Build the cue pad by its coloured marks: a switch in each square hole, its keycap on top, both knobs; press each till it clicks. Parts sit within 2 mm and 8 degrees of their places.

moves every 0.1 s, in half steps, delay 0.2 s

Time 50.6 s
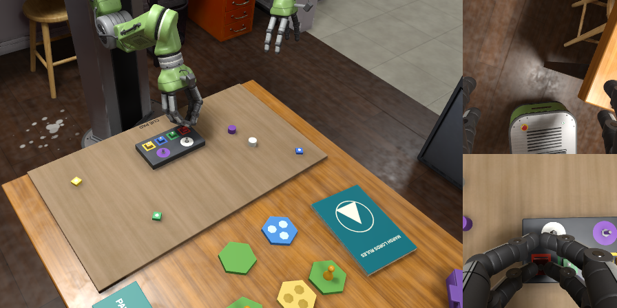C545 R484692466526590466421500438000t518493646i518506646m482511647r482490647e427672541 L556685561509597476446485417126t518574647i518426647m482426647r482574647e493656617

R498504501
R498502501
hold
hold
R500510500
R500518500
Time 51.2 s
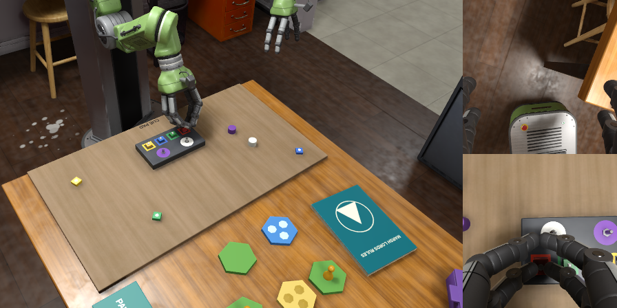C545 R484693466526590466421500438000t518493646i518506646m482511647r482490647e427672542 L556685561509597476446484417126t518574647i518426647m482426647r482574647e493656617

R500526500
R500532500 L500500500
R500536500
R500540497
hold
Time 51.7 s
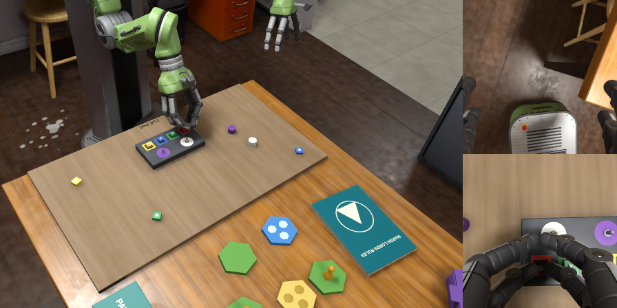C545 R485693466527590465421500438000t518493646i518506646m482512647r482490647e427673542 L555685562509597476446484417126t518574647i518426647m482426647r482574647e493656617

R499536498
R498516501
R497498502
R498488501
R497482502
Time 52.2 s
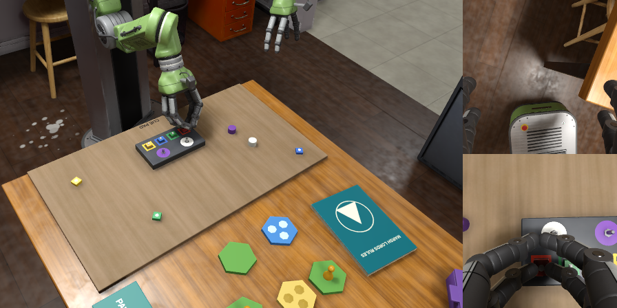C545 R485693466526590466421500438000t518493646i518506646m482512646r482490646e427673541 L556685562509597476446484417126t518574647i518426647m482426647r482574647e493656617

R493474508
R491472512t500502499
R493482508i500497499
hold
hold
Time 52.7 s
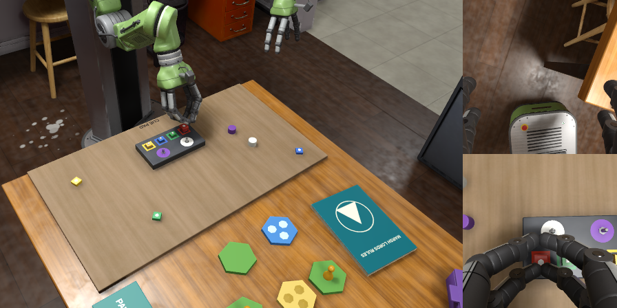C545 R484689467526590466421500438000t518493646i518506646m482507646r482494646e427671542 L556685561509597476446485417126t518574647i518426647m482426647r482574647e493656617

hold
R496498488500504500500
R493494470500510500500t500499499i500500499m500499499r500500499
R491492444500518500500t500494500i500506500m500505500r500494500
R487494422499524498500t500491501i500510501m500509501r500490501
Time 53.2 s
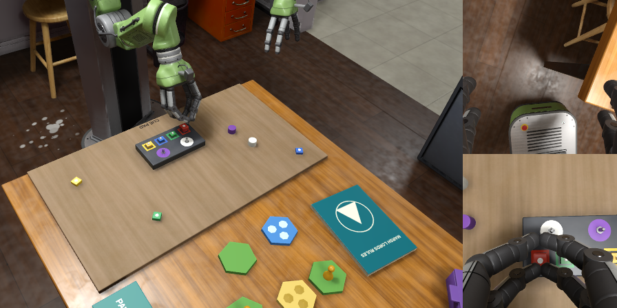C545 R483688466526590466421500439000t518493646i518506646m482507646r482494646e427671541 L556685561508597476446485417126t518574647i518426647m482426647r482574647e493656617

R482498396497532500500r500491501
R480500377497538500500
R478500367496540501500
R478500367494542499500
R479504368494542499500
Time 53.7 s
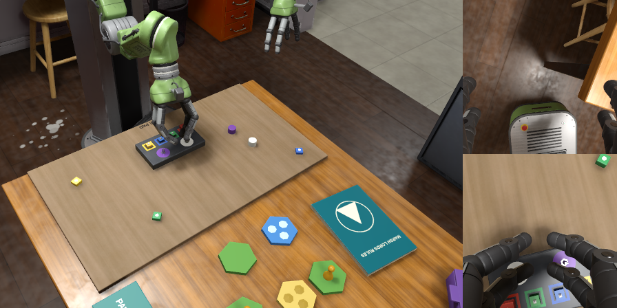C545 R480688444518590461409500459016t518484647i518516646m482515647r482485647e434668527 L556685561509597476446484417126t518574647i518426647m482426647r482574647e493656617

R480506370496540498500
R480510383496536498500
R483512398494532499500
R486514421496526501500
R490514440496520501500
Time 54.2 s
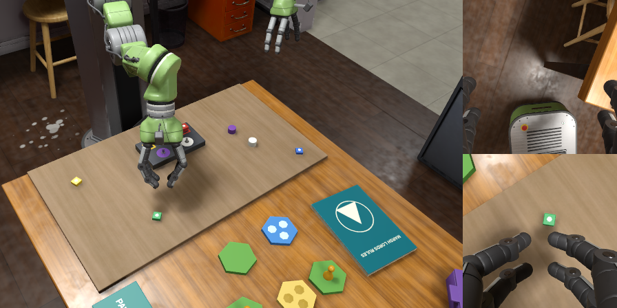C545 R474690410503590456400500493017t518484647i518516647m482516647r482484647e442660504 L556685561509597476446485417126t518574647i518426647m482426647r482574647e493656618

R494514465497512500500
R497514482497506500500
hold
hold
R500498503499500498500
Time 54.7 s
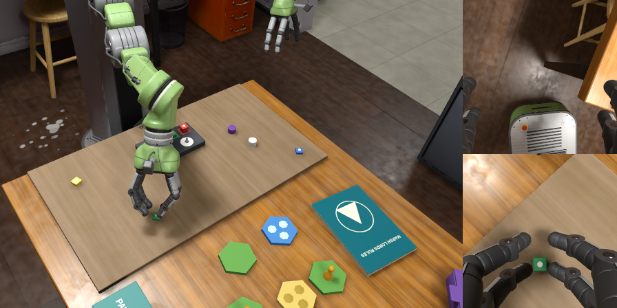C545 R472694396495589455400499509017t518484647i518516647m482516647r482484647e445655494 L556685561509597476446485417126t518574647i518426647m482426647r482574647e493656618

hold
hold
R500508503
R501516504500502500500
R501520504
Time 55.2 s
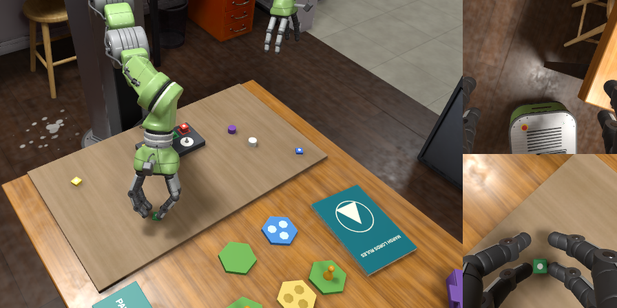C545 R472695396496589454400500509017t518484647i518516647m482516647r482484647e445656494 L556685561509597476446485417126t518574647i518426647m482426647r482574647e493656618

R500516503t500503500i500497500m500497500r500503500
R498512501t500506500i500495500m500495500r500505500
R498508501i500495500m500495500r500505500
Rt500506500i500495500m500495500r500505500
Rt500506500i500495500m500495500r500505500
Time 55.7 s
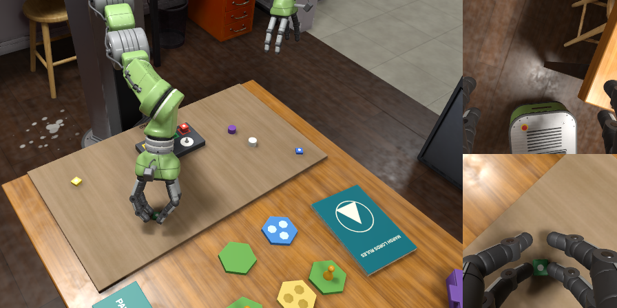C545 R472699396495589454401500510012t518487647i518514647m482514647r482486647e445657495 L556685561509597476446485417126t518574647i518426647m482426647r482574647e493656618

Rt500506500i500495500m500494500r500506500
R500500503i500495500m500494500r500501500
Rt500502499i500497499m500495498r500505498
Rt500505497i500492496m500490495r500510495
R498500504t500503497i500495497m500494496r500508496
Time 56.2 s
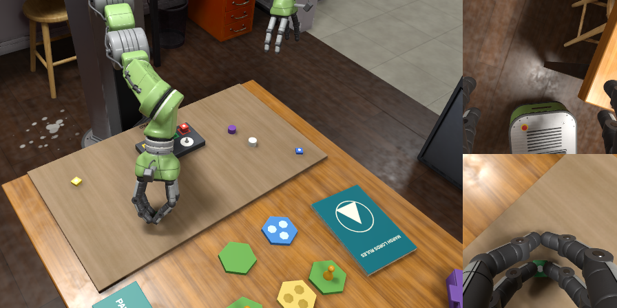C545 R472699396496589454401500510000t518495647i518508647m482510648r482489648e445657494 L556685561509597476446485417126t518574647i518426647m482426647r482574647e493656618

R499488508500498500500r500508497
R499472516500496500500t500503499
R502456533498488501500
R503450558498480501500
R506454591500470500500
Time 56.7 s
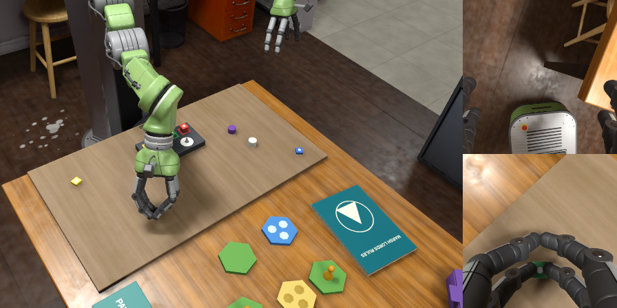C545 R472696397497589454400500508000t518494646i518507646m482511647r482489648e444657495 L556685561509597476446485417126t518574647i518426647m482426647r482574647e493656618

R508460614500462500500t500502498i500497498
R508470627500458500500
R508480631503456500500
R508490631503454500500
R510496630503454500500
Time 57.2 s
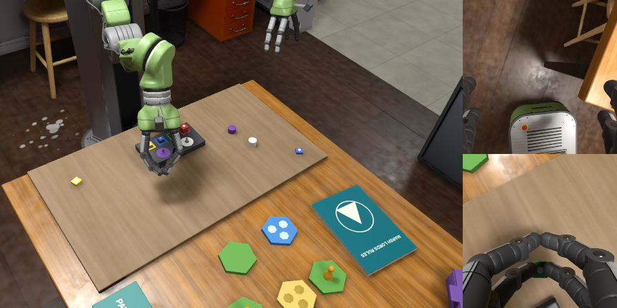C545 R474686423511588454402500478000t518494646i518507646m482511647r482489648e439665512 L556685561508597476446485417126t518574647i518426647m482426647r482574647e493656618

R510502620503458500500
R506508605503464500500
R505516584500470500500
R504518565500478500500
R502518539503486500500
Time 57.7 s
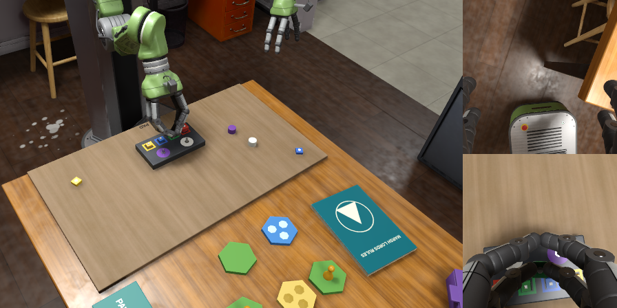C545 R477687453526588461417500445000t518494646i518507646m482511647r482489648e429670534 L556685561508597476446485417126t518574647i518426647m482426647r482574647e493656617

R500516520
R500510507
hold
hold
hold
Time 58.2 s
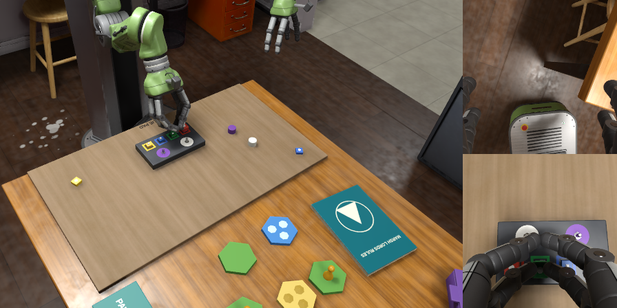C545 R477690460529589464422500438000t518494646i518507646m482511647r482489648e426672542 L556685561508597476446485417126t518574647i518426647m482426647r482574647e493656617

R498502501500496500500
R500504500500494500500
R500506500
R499506498
R498506501
R498504501
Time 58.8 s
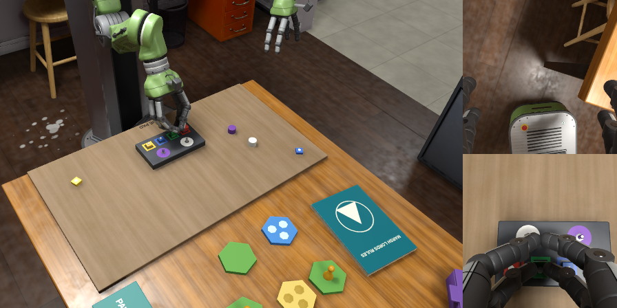C545 R478692460530589465423500436000t518494646i518507646m482511647r482489648e426672541 L556685561509597476446485417126t518574647i518426647m482426647r482574647e493656617

R498504501
hold
hold
R500508500
R500516500
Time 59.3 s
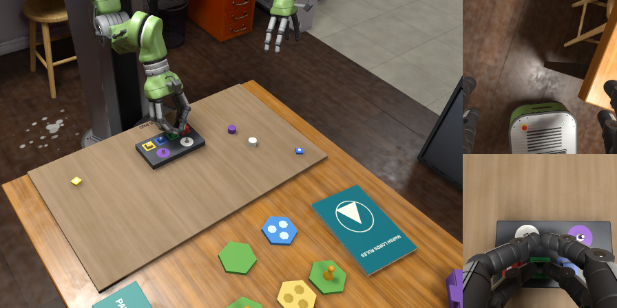C545 R478693460530589465423500436000t518494646i518507646m482511647r482489648e425672542 L556685561509597476446484417126t518574647i518426647m482426647r482574647e493656617

R500524500
R500530500500500500500
R499534498
R499538498m500492498
hold
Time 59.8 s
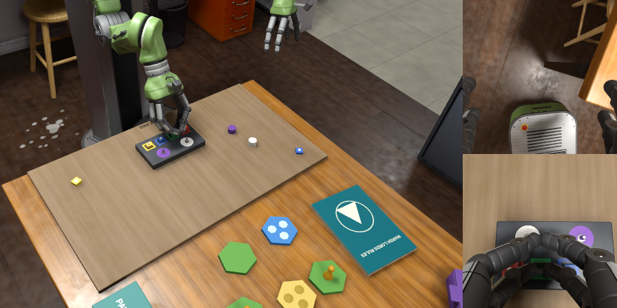C545 R478693460530588464423500436000t518494646i518507646m482511646r482489647e425673542 L556685562509597476446484417126t518574647i518426647m482426647r482574647e493656617

R499534498
R497514500
R497496502
R498488501
R497482502
R495472506
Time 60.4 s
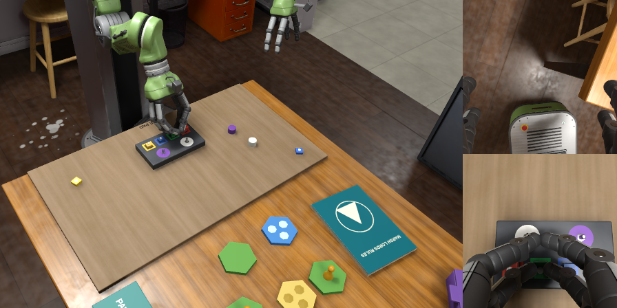C545 R478693460530589465423500436000t518494646i518507646m482511647r482489647e426673542 L556686562508597476446484417126t518574647i518426647m482426647r482574647e493656617

R491470512
R493482508
R497494502
hold
hold
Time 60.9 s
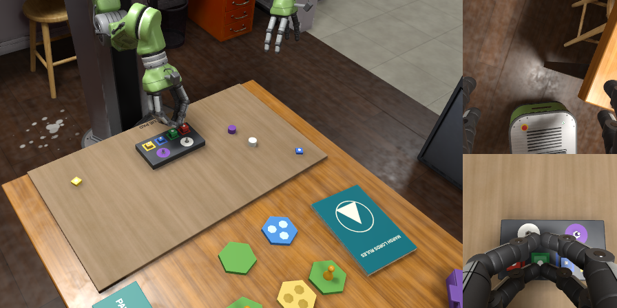C545 R477688461530589464423500436000t518494646i518507646m482507646r482493646e425671542 L556685562509597476446484417126t518574647i518426647m482426647r482574647e493656617

R487496492500508500500m500497499
R472494483500516500500t500499500i500500499m500500499r500500499
R453494468500528500500t500493500i500505500m500506500r500494500
R438496454500540500500t500490501i500508501m500509501r500491501
R419498438503552500500t500491501i500508501m500509501r500492501
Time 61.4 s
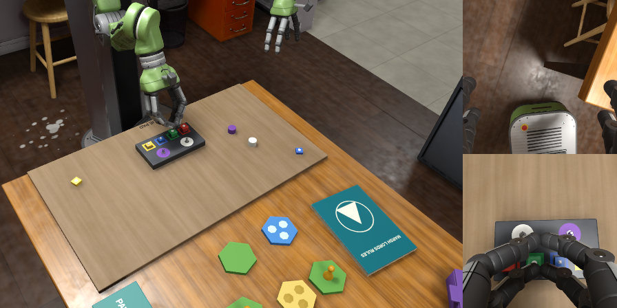C545 R474688459528589463420500440000t518494646i518508645m482507646r482493646e426671541 L556685561509597476446484417126t518574647i518426647m482426647r482574647e493656617

R405500426503562500500i500505501
R397500422501566502500
R395504424501568502500r500499500
R395506424501568502500
R396508425501568502500
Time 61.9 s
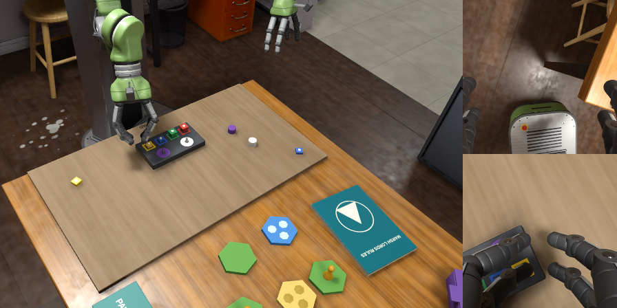C545 R453688443509590456402501482017t518483647i518516646m482516646r482484647e427670534 L556685561508597476446484417126t518574647i518426647m482426647r482574647e493656617

R404510432501562502500
R416512441500554503500
R434514455500542503500
R449516466498532501500
R470516480498520501500
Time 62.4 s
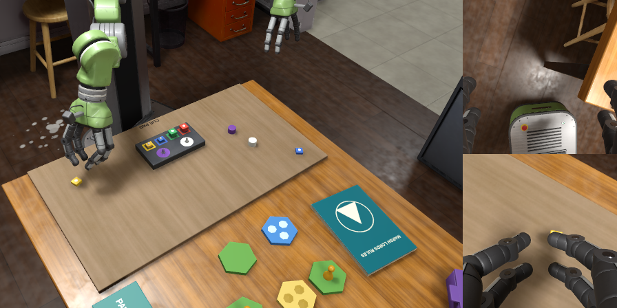C545 R427691424484591460407500537017t518483647i518516646m482517646r482484647e426667518 L556685561509597476446485417126t518574647i518426647m482426647r482574647e493656617

R486514491500512500500
hold
R498500501
hold
hold
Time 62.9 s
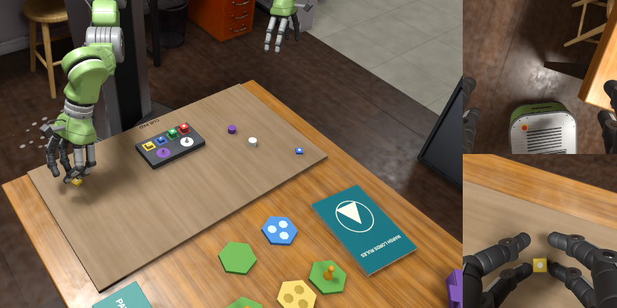C545 R419694419477591464415500553017t518483647i518516646m482517646r482484647e426667512 L556685561509597476446485417126t518574647i518426647m482426647r482574647e493656618

R500508503
R500518503
R500522503
R500520503t500503500i500497500m500498500r500503500
R500514503t500505500i500495500m500496500r500505500
R500508503t500505500m500496500r500505500
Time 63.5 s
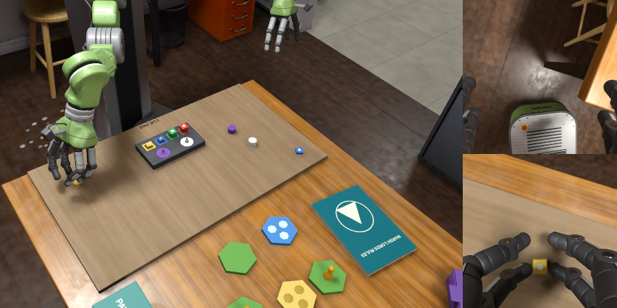C545 R419698419477591464415500553017t518483647i518516646m482517646r482484647e426668513 L556685561509597476446485417126t518574647i518426647m482426647r482574647e493656617

Rt500505500i500495500m500496500r500505500
Rt500505500i500495500m500495500r500505500
Rt500505500i500495500r500505500
Rt500505500i500495500m500495500r500506500
R501498502t500501499i500498499m500496498r500504498
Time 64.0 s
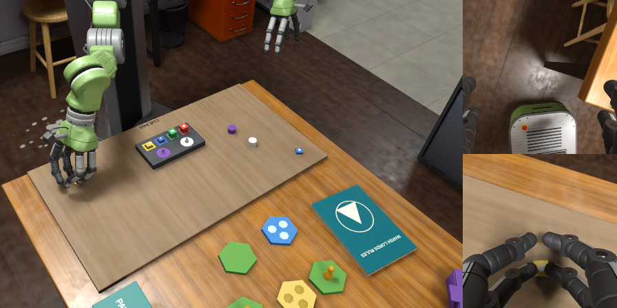C545 R419700419478591464415500553003t518491647i518510647m482512647r482489647e426669514 L556685561509597476446485417126t518574647i518426647m482426647r482574647e493656617

R502488503500498500500t500504497i500493496m500491496r500509495
R508472507498492501500t500503498i500495497m500492496r500508496
R524456519498478501500t500502499i500497498m500494497r500506497
R542450533500464500500
R562456546500450500500
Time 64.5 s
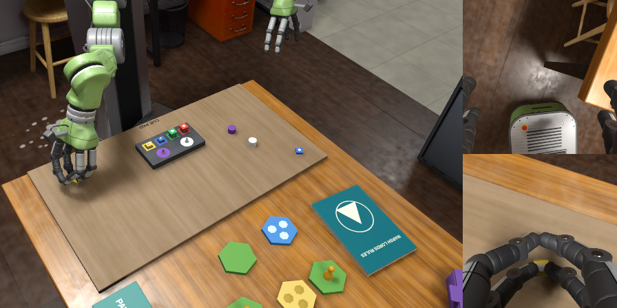C545 R420698419478590463414500551000t518494646i518506646m482512647r482490647e426668514 L556685561509597476446485417126t518574647i518426647m482426647r482574647e493656617

R574464555500440500500i500497499
R580474560502434499500
R582482559502432499500e498508541
R582492559502432499500e499508538
R580498560500432500500e498506537
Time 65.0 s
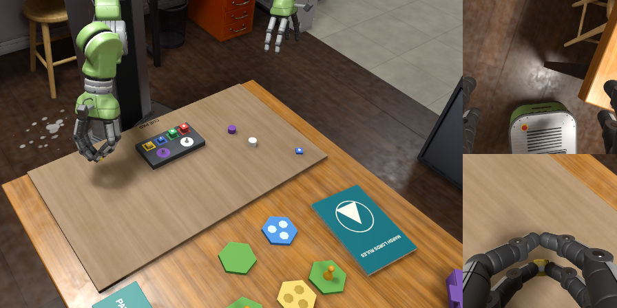C545 R436688431496590457400499509000t518493646i518507646m482512647r482490647e426668524 L556685561509597476446485417126t518574647i518426647m482426647r482574647e493656617

R572502556502438499500e498504531
R564508549502446499500
R552510539500456497500
R540514533500466497500
R524516522502478499500
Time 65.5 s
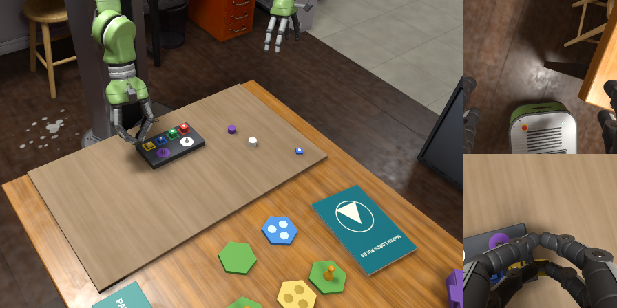C545 R456687445519590462411499455000t518493646i518507646m482512647r482490647e426669533 L556685561509597476446485417126t518574647i518426647m482426647r482574647e493656617

R512514513502488499500
R504508505500494500500
R501502502
hold
hold
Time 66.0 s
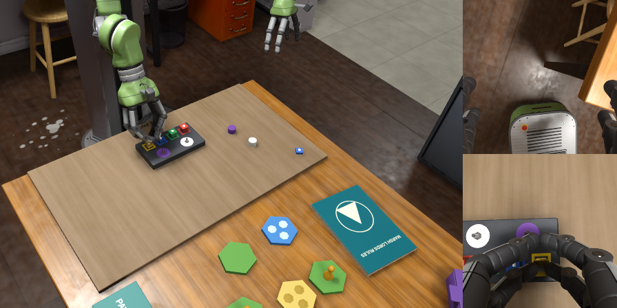C545 R463691450526590466421500439000t518493646i518507646m482512647r482490647e426671536 L556685561509597476446485417126t518574647i518426647m482426647r482574647e493656617

R498500501
R500504500500502500500
R500506500
R498506501
R498506501
R498506501
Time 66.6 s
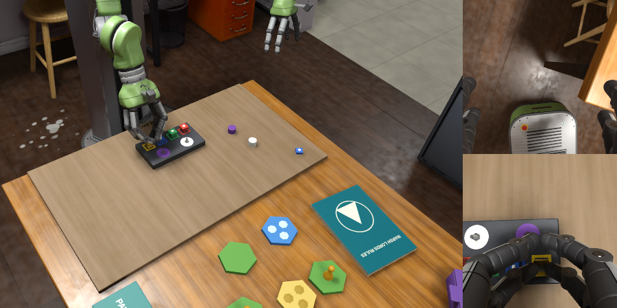C545 R463692449526590466421500439000t518493646i518507646m482512647r482490647e426671536 L556685561509597476446485417126t518574647i518426647m482426647r482574647e493656617

hold
hold
hold
R498510501
R500518500
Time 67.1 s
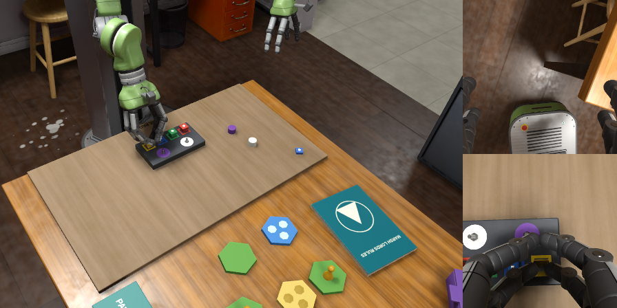C545 R463693449526590466421500439000t518493646i518507646m482512647r482490647e426671536 L556685561509597476446485417126t518574647i518426647m482426647r482574647e493656617

R500524500
R500530500
R500536500
R500538500
R499538498m500493499
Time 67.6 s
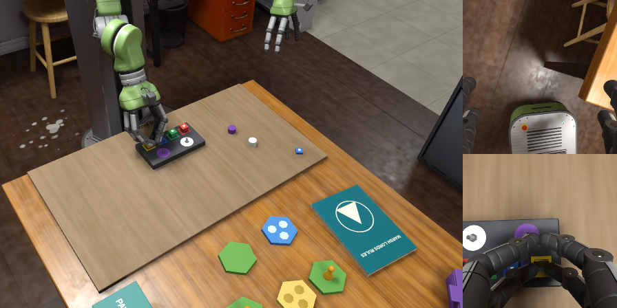C545 R463693449526590465421499439000t518493646i518507646m482513646r482490646e426672536 L556685562509597476446484417126t518574647i518426647m482426647r482574647e493656617

R499534498
R498516501
R497496502
R497488502
R497482502
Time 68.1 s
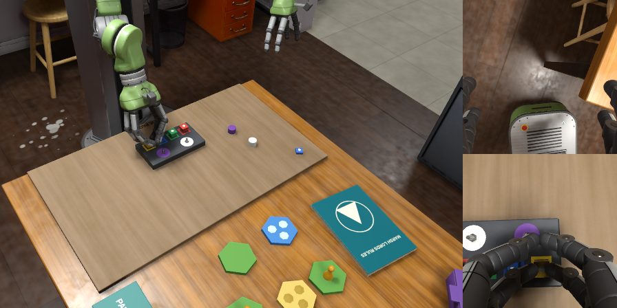C545 R463693449525590465421499439000t518493646i518507646m482513646r482490646e426672536 L556685562509597476446484417126t518574647i518426647m482426647r482574647e493656617

R495474506
R491472512
R493482510
hold
R500498500
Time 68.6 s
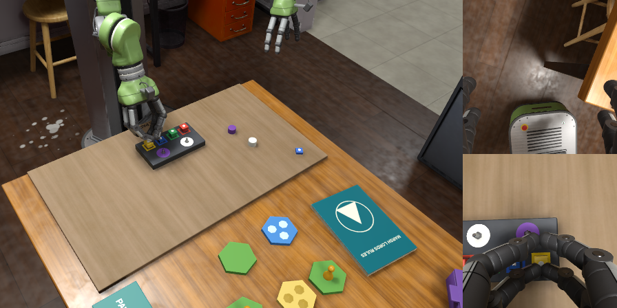C545 R462689450526590466421500439000t518493646i518507646m482508645r482494645e426670536 L556685561509597476446485417126t518574647i518426647m482426647r482574647e493656617

hold
hold
hold
R512494503499502498500t500501500i500498499m500499500r500501500
R527490502499504498500t500497500i500503500m500503500r500496500
